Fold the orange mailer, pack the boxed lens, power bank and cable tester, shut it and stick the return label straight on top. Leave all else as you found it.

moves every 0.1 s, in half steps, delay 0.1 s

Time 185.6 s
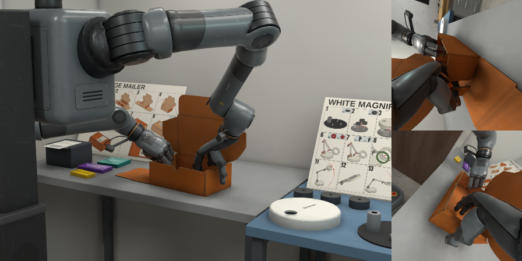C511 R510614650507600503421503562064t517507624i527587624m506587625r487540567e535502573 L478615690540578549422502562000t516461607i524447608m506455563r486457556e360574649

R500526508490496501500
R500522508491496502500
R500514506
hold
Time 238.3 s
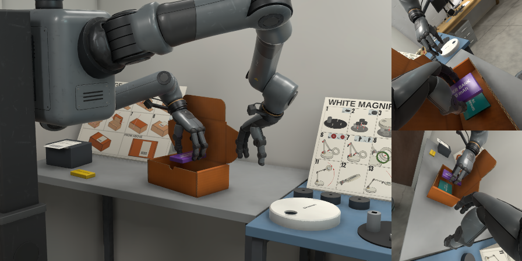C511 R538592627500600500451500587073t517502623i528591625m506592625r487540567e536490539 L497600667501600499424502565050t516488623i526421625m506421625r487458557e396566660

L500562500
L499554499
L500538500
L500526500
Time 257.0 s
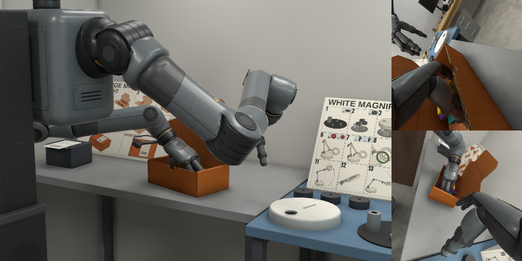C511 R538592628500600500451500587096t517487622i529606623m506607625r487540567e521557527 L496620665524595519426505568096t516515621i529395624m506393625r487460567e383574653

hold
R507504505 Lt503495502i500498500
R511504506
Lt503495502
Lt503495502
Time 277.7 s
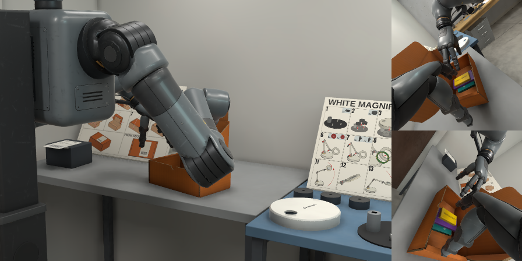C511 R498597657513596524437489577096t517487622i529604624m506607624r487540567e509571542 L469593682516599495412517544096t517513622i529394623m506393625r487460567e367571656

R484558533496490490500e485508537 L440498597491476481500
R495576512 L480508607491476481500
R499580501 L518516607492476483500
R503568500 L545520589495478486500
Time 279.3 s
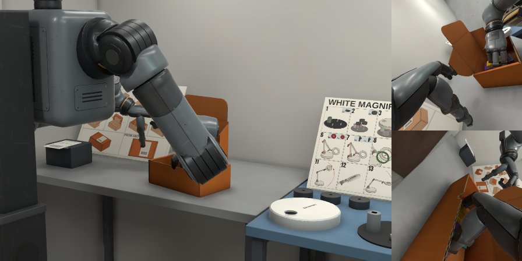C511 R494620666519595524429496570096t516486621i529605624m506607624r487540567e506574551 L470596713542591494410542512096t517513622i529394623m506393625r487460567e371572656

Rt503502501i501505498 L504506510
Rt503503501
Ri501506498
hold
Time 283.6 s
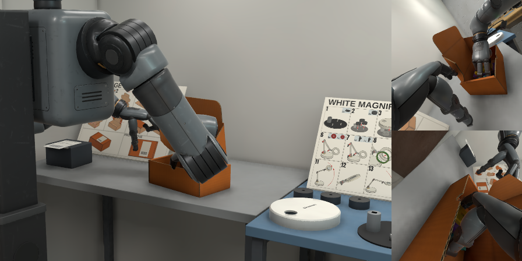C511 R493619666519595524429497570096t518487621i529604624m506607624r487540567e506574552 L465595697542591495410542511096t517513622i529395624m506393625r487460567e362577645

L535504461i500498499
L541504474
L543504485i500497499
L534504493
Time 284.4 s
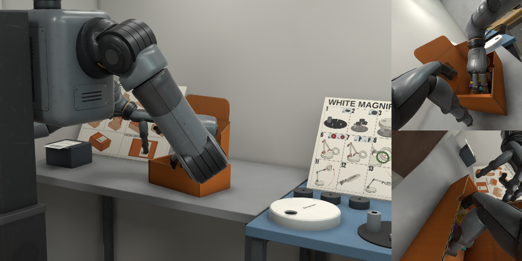C511 R493619666519595524429496570096t517487621i529604624m506607624r487540567e506574552 L475595688542591494410542512096t517513622i529393623m506396625r487460567e366579642

Lm500495499
L498504507t500496501i499508501m500502499
L482504513t500491502i499513502m500509500
R506530495t502504501 L466504525500502500500t500487502i498516501m500512500
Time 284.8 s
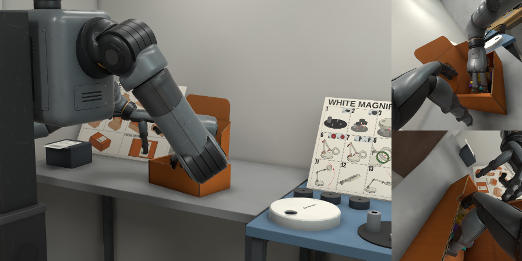C511 R493619666519595524429496570096t517488621i529604624m506607624r487540567e506574552 L474595688542591495410542512096t517512622i529399624m506396624r487460567e365579642

R506514495 L458504540t500487501i499513500m500513500
R506500495 L459500553499500501500i499510500m500512500
R504490496 L469494561496498501500i500505500m500506500
R504474496494500500500t499498501 L484482557490492501500t499497498m500505500
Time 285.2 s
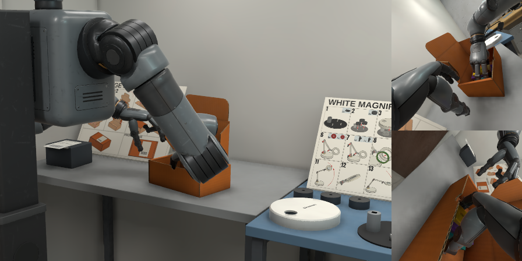C511 R493618666519596522429498570095t519491622i528598626m506607624r487540567e506574552 L465596698542591494410542512066t518497625i527415625m506412625r487460567e361577644

R500450497487502509500t498497500 L509462546476480503500t499501500i500501500m500501500
R499430501479504519500t498497500i500499500 L534452534466472504500t500490500i500506499m500507499r500500499
R497422500475504523500i501509498 L548458527463468504500t500497500i500501500m500502500r500500501
R503424489477508526500i501513497e516482526 L556470517463468504500i500499500r500500501e550500511
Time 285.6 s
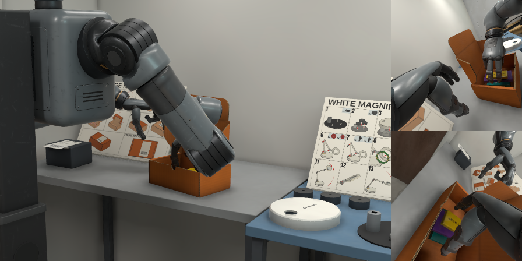C511 R493607665510599511430500572095t517488622i528592627m506607624r487540567e509571556 L468587707542589482409541489058t517492624i527419624m506417624r487460566e366574651

R521440457487518525500i501512497e507498475 L558488507464470502500t500499500
R535456425496526525500i501507498e501510426 L560502497467472503500t500499500
R548470403502532523500e493514393 L561508493470472503500r500500499
R554478392504536523500e480512376 L553512493474476501500
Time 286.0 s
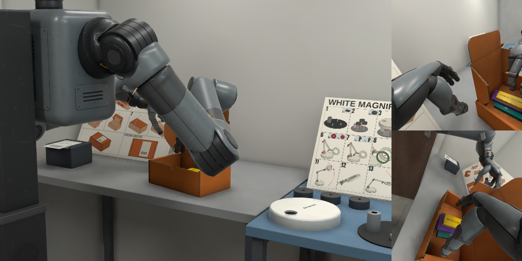C511 R498595654492600503442493582096t517487622i529605623m506607624r487540567e512569551 L481585708545583467414531460058t517491624i527417625m506416624r487460567e377574653

R555482391506538522500e467508374 L529508496486488499500
R551484398506536522500e458502385 L506504500497496500500
R545484406505532520500e453496400 L499500501
R538486420503526516500
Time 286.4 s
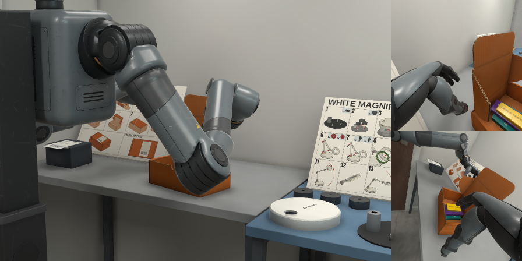C511 R509590631478597512469482593096t517488622i529606623m506607624r487540567e505571524 L487586707547580464417526450057t517491624i527417625m506416624r487460566e382575652

R522494456502514509500
L500502500
R503502503
hold
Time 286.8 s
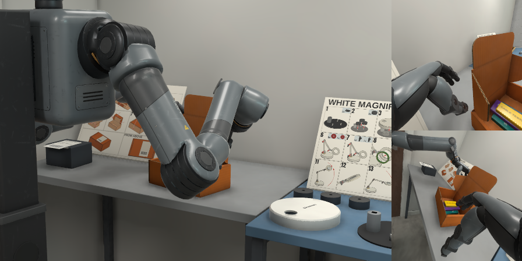C511 R513589623474595516479478595096t517487622i529606623m506607624r487540567e499570514 L487586706547580464417526450057t517491624i527417625m506416624r487460566e382575652

hold
hold
R499500496 L499498496
R496498496 L499498496
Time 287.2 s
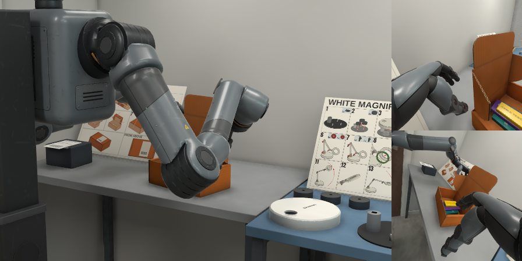C511 R513589623474595515479479595096t517488622i529606623m506607624r487540567e499570514 L487586707548580464418526450057t517491624i527417625m506416624r487460566e382575652

L499498496
R499498499
hold
hold
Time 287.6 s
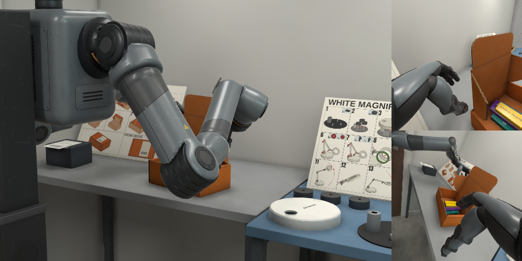C511 R512588622474595515479479595096t517488622i529606623m506607624r487540567e499570513 L487586706548580464417526450057t517491624i527417625m506416624r487460566e382575651

R525494501501508504500t500502500i499494501m500497500
R554486506504518510500t500507501i499488501m500492500
R578480521505528517500t500510501i499485501m500488500
R593476540506536522500t500514501i499487500m500488500 L500500500
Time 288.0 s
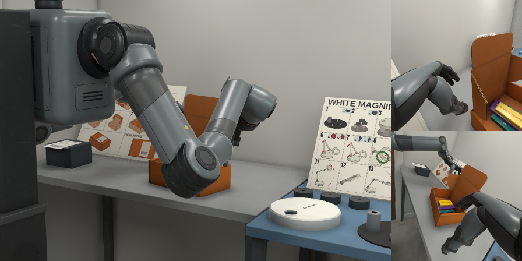C511 R520586623470593520489476597091t517492623i528597625m506602624r487540567e499570514 L487586706548580464417526450057t517491624i527417625m506416624r487460566e382575651

R576478569507540523500t500514500i499489500m500488500 L500500500
R550484592506538522500t500512500i499494500m500488500
R524494589505532517500i500496500m500495500
R504504577506528513500m500495500
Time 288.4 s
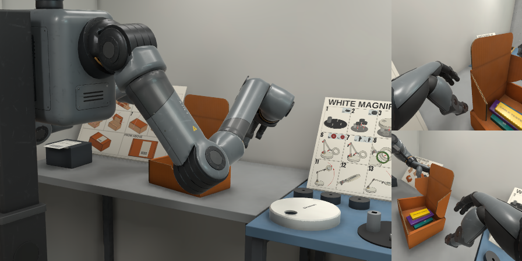C511 R535582640462587533521473594062t517508623i527585625m506587624r487540567e504572527 L487586706547580464417526450057t517491624i527417625m506416624r487460566e382575651

R494512568505524512500t500505500i500498500m500499500
R490516560504520510500t500501500i500500501m500498500
R487516555505518509500i500501500m500499500
R488514543504516507500t500498500
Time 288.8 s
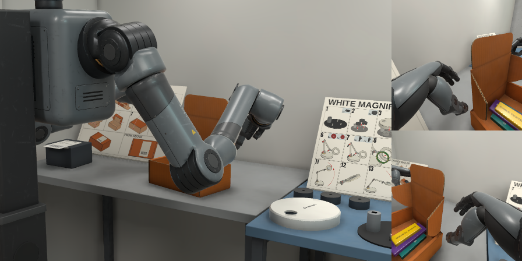C511 R534584654460582542539473588056t517511623i527583625m506585624r487540567e502576537 L487586706547580464417526450057t517491624i527417625m506416624r487460566e382575651

R492508524
hold
Ri500499500
hold
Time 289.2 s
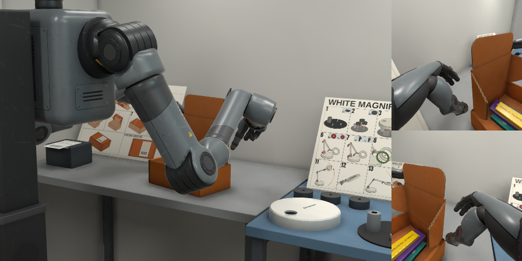C511 R532586659461580545544474586058t517510623i527584625m506584625r487540567e499578541 L487586706548580464417526450057t517491624i527417625m506416624r487460566e382575651

Rt500503500i500497500m500497500 L500500497t500498500i500503500m500503500
R489500499t500506500i499495500m500495500 L501500483t500496500i500505500m500505500
R476500500500500503500m500495500 L500502467497500500500t500496500m500505500
R470504500500500508500t500505500i500495500m500495500e480512502 L500504465492498500500t500496500i500505500m500505500
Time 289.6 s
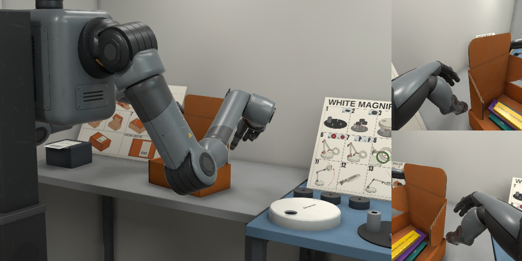C511 R531586659461580545544474586051t517513623i527580625m506581625r487540567e499578541 L487586703547580464417526450052t517488624i527420625m506420625r487460566e381576650

R470508500501502516500t500504500i500495500m500495500 L504506469485498498500t500496500i500505500m500505500
R474512504500504518500t500504500i500495500m500495500 L507510475480496499500t500496500i500505500m500505500
R478514512499504523500i500495500m500495500 L511514479479494500500t500496500i500505500m500505500
R481516515499506525500t500503500i500495500m500495500 L515516481477494499500t500495500i500505500m500505500
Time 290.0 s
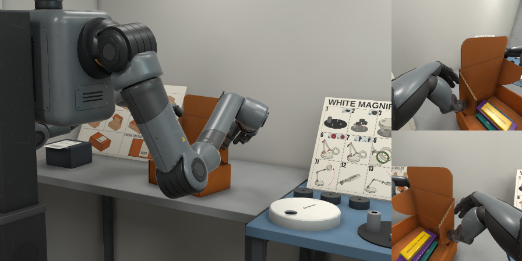C511 R525588660453575546549479585040t517518623i526575625m506575625r487540567e494580541 L488587697549575456419520445042t517484624i526426625m506426625r487460566e381578646

R482514516499506525500t500503500i500495500m500495500 L518516484475494499500t500495500i500505500m500505500
R486514518500506524500t500504500i500495500m500495500 L519514488473494497500t500495500i500505500m500505500
R492514518503506524500i500495500m500495500 L519514491476494497500t500500499i500505500m500505500
R493514517503508524500t500498500i500495500m500495500 L517514495478492496500t500501500i500505500m500505500e506500497
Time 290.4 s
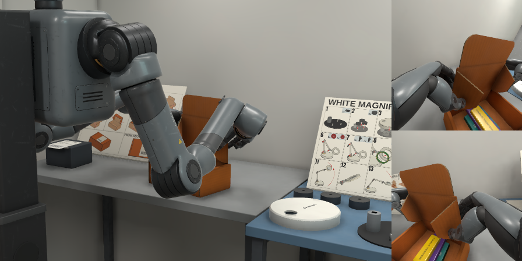C511 R521590663441565548556489582031t517521623i525569625m506569625r487540567e491582544 L492590693552565444422510439031t516480624i525432625m506432625r487460566e384579644

R496514514502508523500i500495500m500495500 L516512497479492495500i500505500m500505500e495496507
R498512513502506520500i500495500m500495500 L513512499480494496500t501500500i500505500m500505500e498498504
R499510511502506517500i500495500m500495500 L511510501483494496500i500505500m500505500e506500500
R500510508503506516500i500495500m500495500 L510508499485494495500i500505500m500505500e503500500
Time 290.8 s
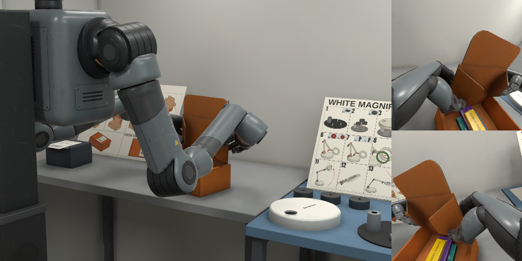C511 R520592666433553552561498580028t516518623i525563625m506563625r487540567e489582547 L495592692557553437425502434028t516482624i525438625m506438625r487460566e385579644

R501508507505504514500i500495500m500495500 L507508499485496495500i500505500m500505500e499498501
R501506504504504513500i500495500m500495500 L504508499489496497500m500505500e496498504
R500506503502504509500i499495500m500495500e503500494 L503506500490496498500i500499500m500505500e493500504
R497504500500502506500i499494500m500495500 L500504497t500492499i500503499m500502499
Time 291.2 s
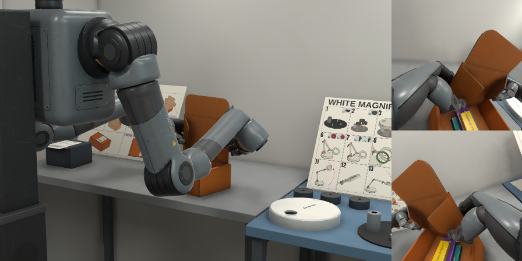C511 R520593668430545556563502578023t516518623i524557625m506557625r487540567e487583549 L496594692560545434427498431022t517482623i524442625m506443625r487460566e384578645

Rt501507500i500498499m500498499 Lt501481497i499507498m500505497r500500498
R497502500t501518497i500494497m500495496r500500498 L500502497t502472493i499512495m500509494r500500497
R497502500t502527494i499491495m500491494r500500497 Lt502475493i499511495m500510494
Rt502526493i499489495m500489494 Lt502482494i499513495m500513494r500500497
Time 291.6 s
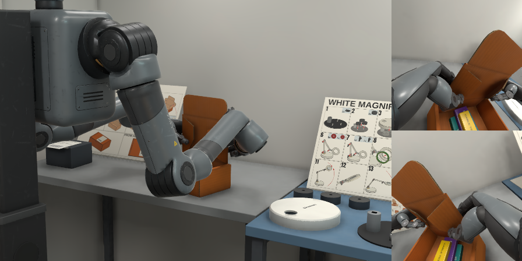C511 R519594668429544556563504577012t517525623i524553624m506554623r487540566e488583548 L497594691561544434428497431003t517467621i524448623m506447622r487460564e384579645

Rt502519494i499488495m500488494r500500497 Lt501487497i499511497m500511496r500500497
Ri499487495m500488495r500500497 Lt501485495i499512496m500511495
Rt502517495i499487495m500488495r500500497 Lr500500497
Rt502518494i499486495m500488495r500500497 Lt502479493i499514495m500513494
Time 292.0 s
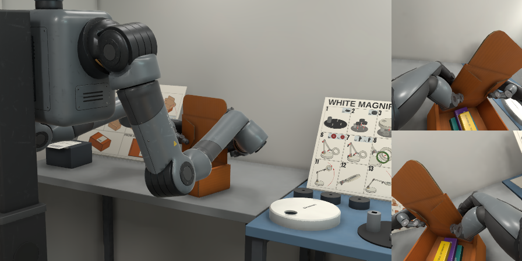C511 R519594668430544556563503577002t517531622i524550623m506550623r487540562e487583548 L496594691561544434428497431002t517469622i524450623m506449623r487460561e384579645

Rt502519494i499487495r500500497 Lr500499497
hold
Rt502520493r500501498
R499500499t501514496i499493497m500493496 Lt502477492m500511494r500499498
R495498491499502499500t500505499i500498499m500498499r500500501
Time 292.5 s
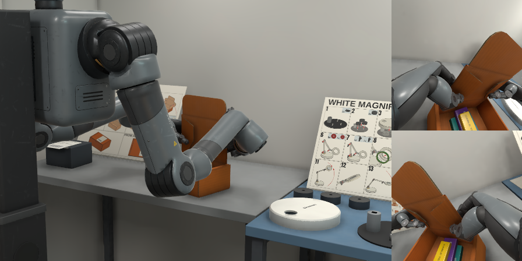C511 R519594668430544556563503577002t517530623i524548624m506549623r487540559e488583548 L496594692561544434428497431002t517470623i524451624m506451624r487459558e384579645

R491496484497500497500t500499500i500501500m500501500
R492496485498494491500t500499500i500501500m500501500
R499496493498488486500t500498500i500501500m500502500
R503498494498486483500t500498499i500501499m500502499
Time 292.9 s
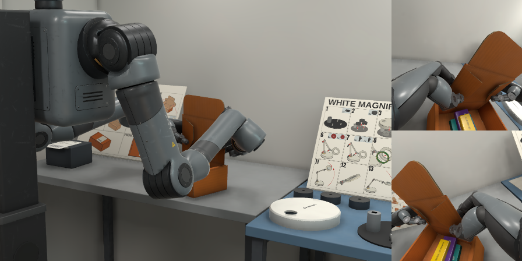C511 R518594665431547555563502578007t517528623i524552625m506551624r487540559e487583545 L496594691561544434428497431002t517470623i524451624m506451624r487458556e384579645

R506498492498486483500t500496499i501505499m500507499r500500501
R506498489498488483500t500491500i502516499m500520500r500500504
R506498489500488482500t500485500i502522498m500521500r500500505
R508498490500486482500t501482500i502523499m500519501r500500505
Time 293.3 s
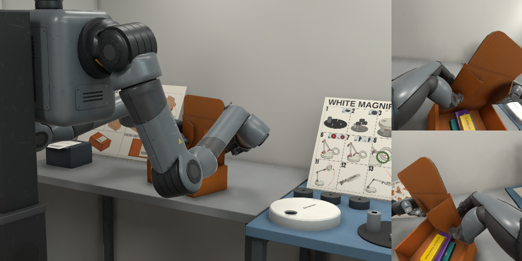C511 R519594663432557547554496584021t517521623i525559624m506559624r487540561e492581544 L496594691561544434428497431002t517469623i524451624m506450624r487458556e384579645

R508500490500486482500t501484500i501512501
R506500489498488480500t500496500r500500502
R506498489498488480500t500504501i500499501
R508498488500488482500t500508501r500500501
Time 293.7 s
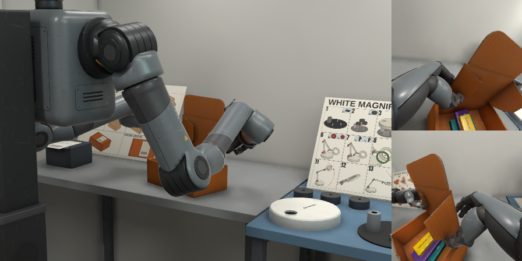C511 R520594660437567540545489589058t517504623i527580624m506578625r487540566e496579543 L496594691561544434428497431002t517469623i524451624m506451624r487458556e384579645

R509498489501492480500t500507500
R515482489503504476500t500506500
R519462485504516475500
R519450483503522473500
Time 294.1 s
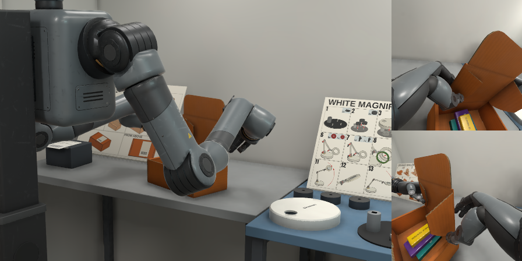C511 R523592657447576538539482590049t517512623i526579625m506578625r487540567e498578540 L496594691561544434428497431002t517469623i524451624m506451624r487458556e384579645

R515446481500526470500
R510442478496528466500
R505438476493530463500
R499436484489532461500
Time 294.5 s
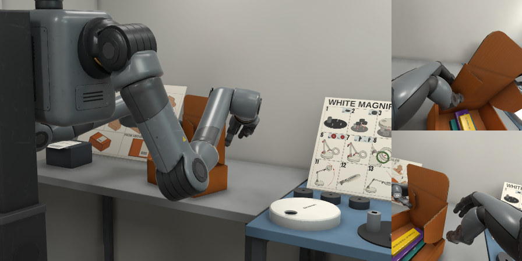C511 R528581653474585546550471582047t517514624i526579625m506578625r487540567e494580535 L496594691561544434428497431002t517469623i524451624m506450624r487458556e384579645

R493438498488532463500
R486436518489532461500
R478440533491530463500
R463448549490524468500
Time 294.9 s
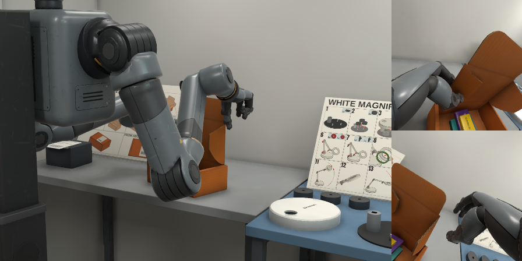C511 R529567651511591541559461570047t517514624i526579625m506578625r487540567e491582542 L496594691561544434428497431002t517469623i524451624m506450624r487458556e384579645

R447462561493518477500
R436480569496510487500
R430496571e509482564
R428502570e531472558
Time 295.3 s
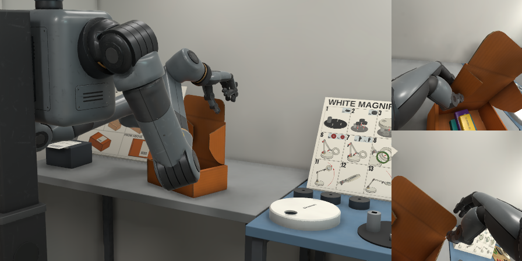C511 R519558664532589533561454564047t517514624i526579625m506578625r487540567e490580560 L496594691561544434428497431002t517469623i524451624m506450624r487458556e384579645

R431502567e528468561
R433502569e526462565
R434502567e528454564 Lt501478492r500499500
R449500551e514464552
